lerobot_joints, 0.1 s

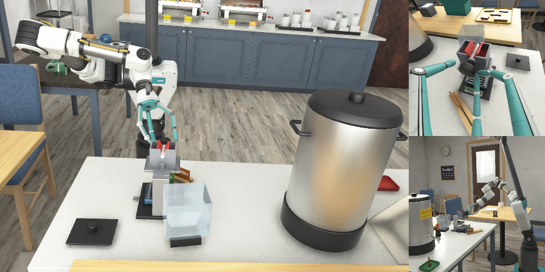R joints 145 33 -102 127 -111 70 33, 602 12 180, 75 20 -63, -14 -88 -44, 42, tips 0 -65 199, 8 4 200, -7 4 199. Torso joints 143. Base. Camera 1565 -13 700, -88 17 -45, 15 99 8
{"j1.pos": 144.6, "j2.pos": 32.9, "j3.pos": -102.4, "j4.pos": 127.2, "j5.pos": -111.5, "j6.pos": 70.2, "j7.pos": 32.7, "grip.pos": 24, "thumb_x.pos": 0.0, "thumb_y.pos": -65.4, "thumb_z.pos": 199.2, "index_x.pos": 7.7, "index_y.pos": 4.1, "index_z.pos": 199.5, "middle_x.pos": -7.4, "middle_y.pos": 4.4, "middle_z.pos": 199.3, "t1.pos": 143.2, "forward.pos": 0.0, "left.pos": 0.0, "turn_left.pos": 0.0}

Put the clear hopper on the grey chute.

{"j1.pos": 146.4, "j2.pos": 33.8, "j3.pos": -100.8, "j4.pos": 126.8, "j5.pos": -108.2, "j6.pos": 70.9, "j7.pos": 30.6, "grip.pos": 24, "thumb_x.pos": 0.0, "thumb_y.pos": -65.8, "thumb_z.pos": 199.2, "index_x.pos": 7.9, "index_y.pos": 4.0, "index_z.pos": 198.9, "middle_x.pos": -8.0, "middle_y.pos": 4.4, "middle_z.pos": 200.1, "t1.pos": 143.2, "forward.pos": 0.0, "left.pos": -0.1, "turn_left.pos": 0.0}
